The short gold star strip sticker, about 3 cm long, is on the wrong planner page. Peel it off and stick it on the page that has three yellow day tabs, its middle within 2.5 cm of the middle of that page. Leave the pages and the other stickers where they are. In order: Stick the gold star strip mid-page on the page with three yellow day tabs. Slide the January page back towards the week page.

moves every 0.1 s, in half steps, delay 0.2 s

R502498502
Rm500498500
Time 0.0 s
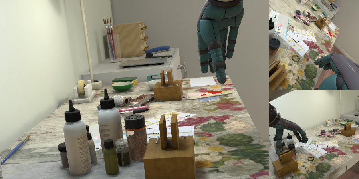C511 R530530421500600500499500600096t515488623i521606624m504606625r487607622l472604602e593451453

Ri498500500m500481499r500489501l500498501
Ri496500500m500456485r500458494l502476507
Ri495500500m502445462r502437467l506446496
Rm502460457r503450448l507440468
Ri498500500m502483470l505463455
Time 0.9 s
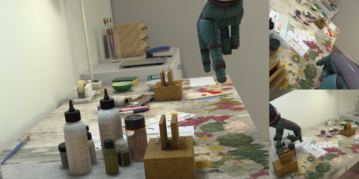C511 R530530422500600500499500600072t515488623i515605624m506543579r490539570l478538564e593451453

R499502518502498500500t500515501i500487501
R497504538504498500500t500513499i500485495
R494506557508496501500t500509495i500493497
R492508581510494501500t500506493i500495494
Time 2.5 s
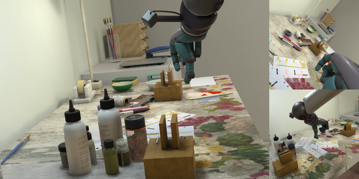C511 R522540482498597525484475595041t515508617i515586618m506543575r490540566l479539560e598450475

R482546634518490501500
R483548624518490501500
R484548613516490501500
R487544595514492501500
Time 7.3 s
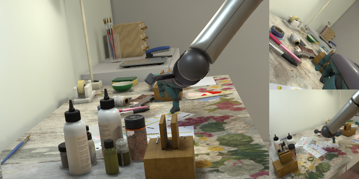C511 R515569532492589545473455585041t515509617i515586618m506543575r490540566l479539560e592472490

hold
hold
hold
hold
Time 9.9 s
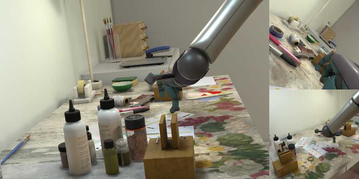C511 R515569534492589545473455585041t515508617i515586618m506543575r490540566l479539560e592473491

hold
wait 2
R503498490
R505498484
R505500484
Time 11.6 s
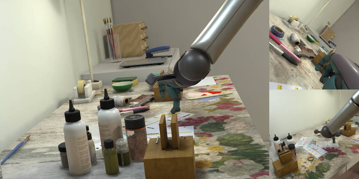C511 R516569532492589545473454585041t515509617i515586618m506543575r490540566l479539560e592472490

hold
R500496504
R502492502
hold
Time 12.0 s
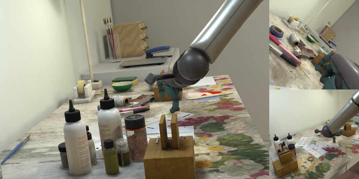C511 R515569534492589545473455585041t515509617i515586618m506543575r490540566l479539560e592473491

hold
hold
hold
R503498490
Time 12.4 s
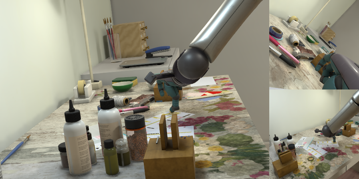C511 R515568534492589545473454585041t515509617i515586618m506543575r490540566l479539560e592472491

R505498484
R505498484
R503500490
R504504494
R502506498
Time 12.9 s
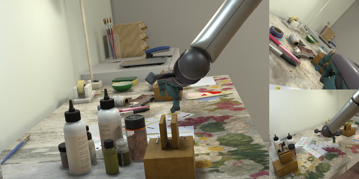C511 R516568532492589545473454585041t515509617i515586618m506543575r490540566l479539560e592472490

R502504498
hold
hold
hold
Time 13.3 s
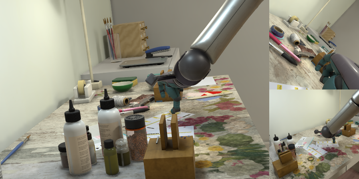C511 R516569532492589545473454585041t515509617i515586618m506543575r490540566l479539560e592472490

hold
Rt500499500
hold
R501500508
R499498514
R499498514t501499501
R499500512502502500500
R501496508
R500494504
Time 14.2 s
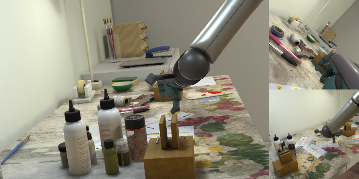C511 R515569533492589545473455585042t515508617i515586618m506543575r490540566l479539560e592472491

hold
R502494500
hold
hold
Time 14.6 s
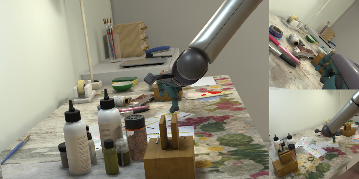C511 R515569534493589545474454585042t515508618i515586618m506543575r490540566l479539560e592473491

hold
R502494496
R503492492
R505492484
R506494477
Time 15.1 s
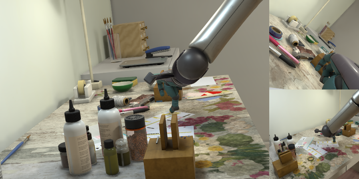C511 R515568534493589546474454585042t516508618i515586618m506543575r490540566l479539560e592473491

R506496475
R506498477
hold
hold
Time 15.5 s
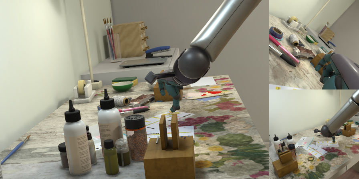C511 R516568531493589546474454585042t516508618i515586618m506543575r490540566l479539560e592471490

hold
hold
R502498498
R502500502502500502500
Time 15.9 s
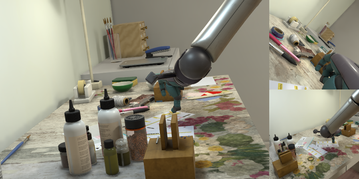C511 R516568530493589546474454585042t516508618i515586618m506543575r490540566l479539560e592471489

R501500508506500502500
R499502510508498501500
R499502510
R500504506
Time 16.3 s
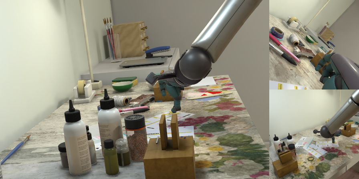C511 R516568530492588547474453584042t516508618i515586618m506543575r490540566l479539560e592471489

R502504502
R502504500
hold
hold
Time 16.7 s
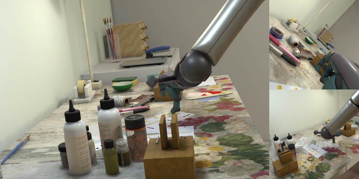C511 R516568532492587549474451583042t516508618i515586618m506543575r490540566l479539560e591473489

Rt499501499
hold
R502500500
hold
hold
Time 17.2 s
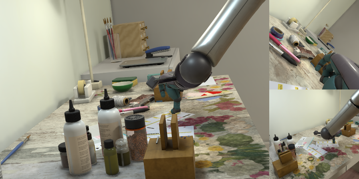C511 R516569531492587549473451583041t515509617i515586618m506543575r490540566l479539560e591473489

R502496496
R504496494
R503496492
R503498492
R502500494
R502502498
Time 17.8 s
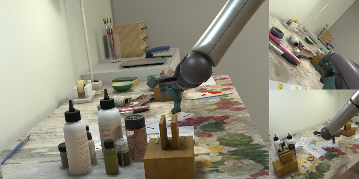C511 R516569531492587549474451583041t515509617i515586618m506543575r490540566l479539560e591473489

R502502502
R500500504
Rt501499501
hold
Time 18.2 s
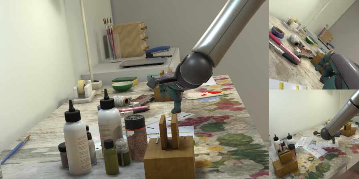C511 R516569530492587549474451583041t514509616i515586618m506543575r490540566l479539560e591473488

R502500502
hold
Rt501499500
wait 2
R502500500
R502498502
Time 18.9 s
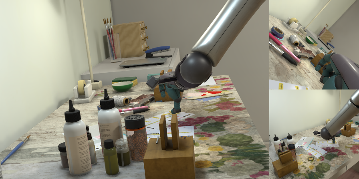C511 R516569531492587549473451583041t515508617i515586618m506543575r490540566l479539560e591473489

R499498512
R497498520
R497500520
hold
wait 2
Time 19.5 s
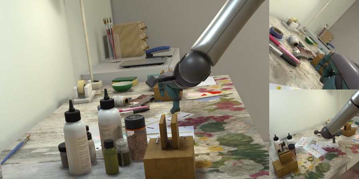C511 R515569533492587549473451583042t515507617i515586618m506543575r490540566l479539560e591473490

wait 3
Rt500500501
R502496498
R502492498
hold
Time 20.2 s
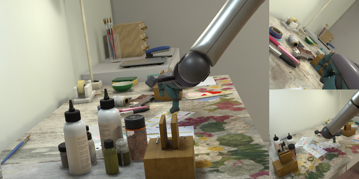C511 R515569534492587549474451583041t515509617i515586618m506543575r490540566l479539560e591474490

hold
Rt500500499
hold
hold
R500498498496492500500
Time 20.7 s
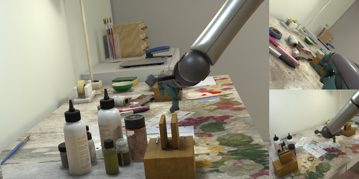C511 R515568534492587549474451583041t515509617i515586618m506543575r490540566l479539560e591473490

R500500496494484498500
R500500496492476499500
R500500496492476497500
R498502500494482498500
R498506502
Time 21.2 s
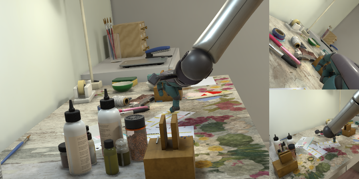C511 R515568533489588546468453582041t515509617i515586618m506543575r490540566l479539560e593471491

hold
hold
R502500500
hold
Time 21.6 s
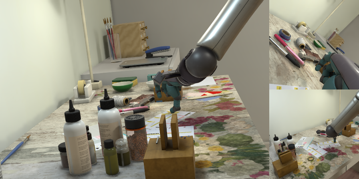C511 R514569534486589543461456581041t515509617i515586618m506543575r490540566l479539560e594469493

hold
R502496502492500497500t500502499i500498500
R500492504481500493500t500506500i500494500m500500499r500500499l500500499
R500496504475500492500t500501497i500496494r500501500l499500500
R502506500471500492500t500503493i500497493r500500501l500500501
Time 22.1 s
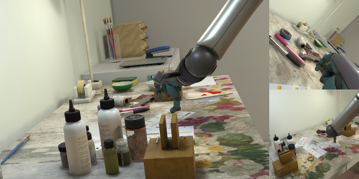C511 R514569533487590541460457581040t515509616i515585618m506543575r490540566l479539560e594469493

R504516498471500492500i500499493r500500501l500500501
R506520496469500492500t501504494i501497495m500500501
R506520496469500492500t501504496i501496496
R508516493469500490500t501504498i501496498
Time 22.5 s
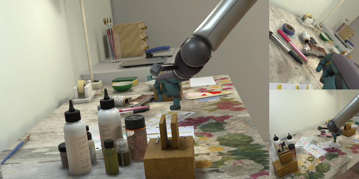C511 R515571534492596526459473587033t515514610i515579610m506544574r490540566l478539560e598468498

R506512494471500490500t500505499i500497499
R506508494471500492500t500503499i500497499m500500499r500500499l501500499
R506506494479500493500t500508498i501492498m500500497r500500497l501500497
R506504494t501503500i501495501m501500500r500500499l501500500
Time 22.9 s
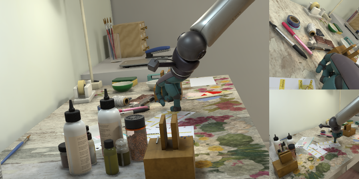C511 R516574532497600509458490590025t516519607i516575607m506544575r490540566l478539560e600469503

R505504490m500500501r500500501l500500501
R505502492i500500501
Ri500498499
Rt500506498i501493497m500500498r500500498l500500498
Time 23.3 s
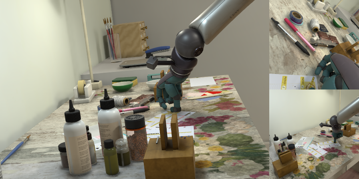C511 R516575531499600502458498591018t517523606i517569608m506543574r490540566l479539560e602471506

Rt500501500i500501500m501500500r499500500l501500500
Rm500500501r500500501l500500501
Rm500500501r500500501l500500501
hold
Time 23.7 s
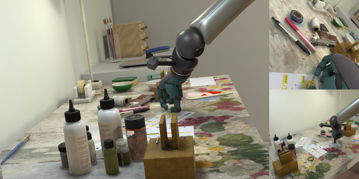C511 R516576531499600502458498591014t517526606i518567607m507543574r490540565l479539559e602471506

Rt499497500i499502500
R502500498t500497500
Rt500498500
Ri500501500
R502500498
R502504500
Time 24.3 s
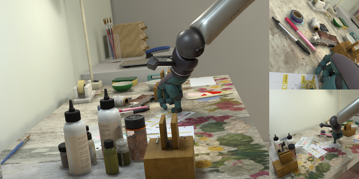C511 R517576530499600502458498591020t517522606i517571607m506543574r490540566l479539560e602471506

R502506500
hold
R502502498
hold
